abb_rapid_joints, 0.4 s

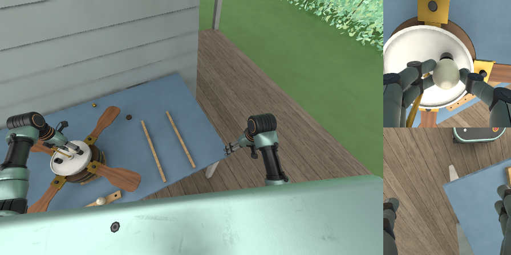R joints -9 10 119 10 -109 -85, 358 -270 246, 0 0 -100, 0 100 0, 126, tips 0 -75 146, 12 74 147, -12 74 147. L joints 12 43 73 41 -89 57, 455 537 233, 0 0 -100, -37 -93 0, 27, tips 0 23 146, 12 -22 147, -12 -21 147. Torso joints 931. Base. Camera 119 -6 916, 50 -5 -87, -10 -99 0
T_ROB_R: MoveAbsJ [-9.1,9.7,118.9,10.2,-109.4,-85.0], vmax, fine, tool0;
T_ROB_R: g_MoveTo 126.1;
T_ROB_R: Set_thumb [0.0,-74.9,145.6];
T_ROB_R: Set_index [11.5,73.7,146.7];
T_ROB_R: Set_middle [-11.5,73.7,146.7];
T_ROB_L: MoveAbsJ [11.9,42.5,73.0,41.4,-89.1,56.6], vmax, fine, tool0;
T_ROB_L: g_MoveTo 27.5;
T_ROB_L: Set_thumb [0.0,22.9,145.9];
T_ROB_L: Set_index [11.5,-22.0,147.1];
T_ROB_L: Set_middle [-11.5,-21.4,146.8];
Set_torso [931.1];
Set_base [0.0,0.0,0.0];

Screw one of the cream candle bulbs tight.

T_ROB_R: Set_index [11.5,73.6,146.8];
T_ROB_R: Set_middle [-11.5,73.6,146.8];
T_ROB_L: MoveAbsJ [11.8,42.5,72.9,41.4,-89.1,29.2], vmax, fine, tool0;
T_ROB_L: g_MoveTo 10.3;
T_ROB_L: Set_thumb [0.0,7.8,139.9];
T_ROB_L: Set_index [11.5,-9.7,142.7];
T_ROB_L: Set_middle [-11.5,-11.3,142.8];
Set_base [0.1,0.0,0.0];
